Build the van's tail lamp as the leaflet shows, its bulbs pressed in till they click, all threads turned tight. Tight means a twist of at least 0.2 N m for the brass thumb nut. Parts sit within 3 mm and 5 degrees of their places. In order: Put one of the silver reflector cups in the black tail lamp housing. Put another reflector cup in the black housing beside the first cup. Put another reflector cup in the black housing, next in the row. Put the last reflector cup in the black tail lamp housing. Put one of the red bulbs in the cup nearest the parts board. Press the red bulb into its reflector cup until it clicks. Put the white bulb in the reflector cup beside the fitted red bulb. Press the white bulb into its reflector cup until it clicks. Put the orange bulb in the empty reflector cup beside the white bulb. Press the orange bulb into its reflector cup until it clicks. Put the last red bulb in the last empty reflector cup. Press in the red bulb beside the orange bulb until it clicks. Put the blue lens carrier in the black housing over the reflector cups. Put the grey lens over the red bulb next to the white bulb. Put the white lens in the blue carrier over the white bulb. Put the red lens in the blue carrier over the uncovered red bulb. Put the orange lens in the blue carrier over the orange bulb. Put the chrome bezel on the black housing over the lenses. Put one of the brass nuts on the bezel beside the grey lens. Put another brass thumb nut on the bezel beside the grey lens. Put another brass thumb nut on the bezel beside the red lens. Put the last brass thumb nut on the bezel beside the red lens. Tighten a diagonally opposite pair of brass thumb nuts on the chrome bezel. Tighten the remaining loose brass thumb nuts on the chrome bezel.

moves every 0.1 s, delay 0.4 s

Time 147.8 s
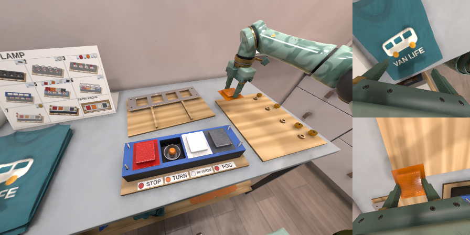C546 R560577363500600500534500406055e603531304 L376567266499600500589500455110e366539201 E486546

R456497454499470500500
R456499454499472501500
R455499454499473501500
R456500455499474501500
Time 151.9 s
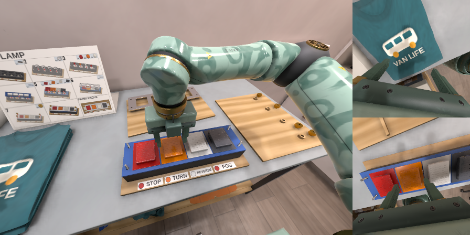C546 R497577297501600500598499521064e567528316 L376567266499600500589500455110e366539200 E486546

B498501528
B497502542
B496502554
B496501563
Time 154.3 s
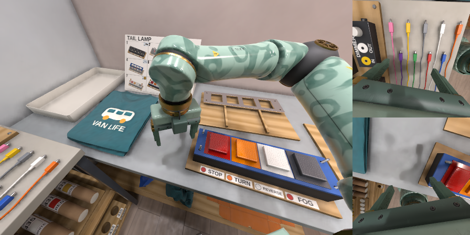C546 R503578303501600500596499529104e577527314 L376567266500600500589500455110e366539200 E486546

R546500540501483499500
R546500540501483499500
R546500540501483499500
R546500539500483500500
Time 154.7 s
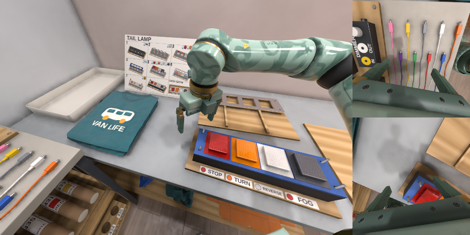C546 R522578320500600499585500552110e596526307 L376567266500600500589500455110e366539200 E486546

R545500539500483500500
R545500540501483499500
R546500540501483499500
R546500541501483500500
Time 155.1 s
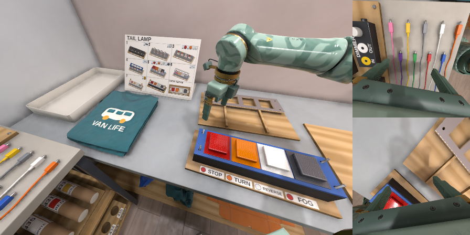C546 R542578337501600499569500572110e606526301 L376567266500600500589500455110e366539200 E486546

R545501540501483500500
R545504539501481499500
R542508538501480499500
R533514530501487499500
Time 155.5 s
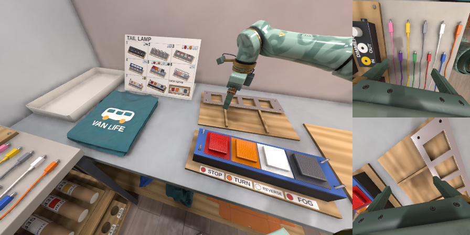C546 R562579355500600499548501588110e608526299 L376567266500600500589500455110e366539200 E486546

R521519519501495499500
R510517509
R503512504
R500507501
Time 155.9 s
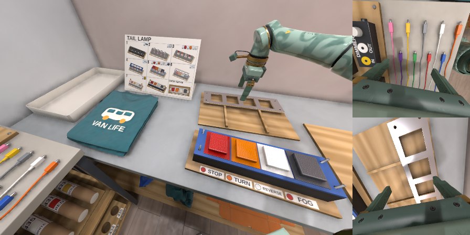C546 R580581371500600499523501597110e603527303 L376567266499600500589501455110e366539200 E486546

R500503500
R500501499500500500500
hold
hold
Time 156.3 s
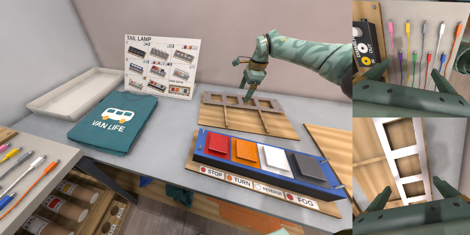C546 R584588375500600499521501598110e602530305 L376567266499600500589500455110e366539200 E486546

R501510499
R502520499
R502520499
R501514499
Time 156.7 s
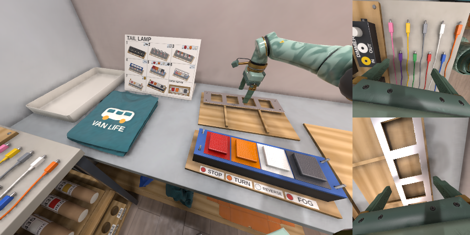C546 R584589375500600499521501598110e602531305 L376567266499600500589500455110e366539200 E486546

R500509500
R500507500
R500504500
hold
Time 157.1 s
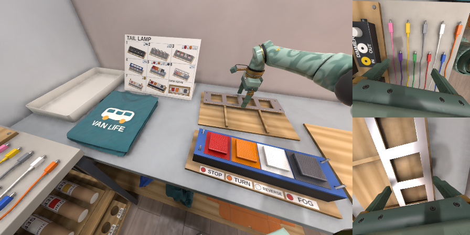C546 R584597374500600499521501598110e603534305 L376567266499600500589500455110e366539200 E486546

hold
R500499499500500500489
hold
hold
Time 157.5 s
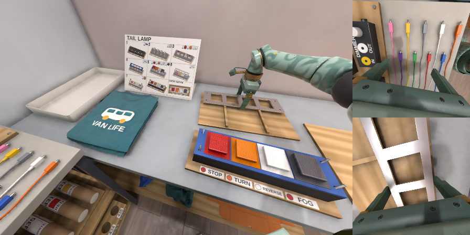C546 R584599375500600499521501598110e602535305 L376567266499600500589500455110e366539200 E486546

hold
R500498500
R500494500
R500488500
R500481499
R500476499
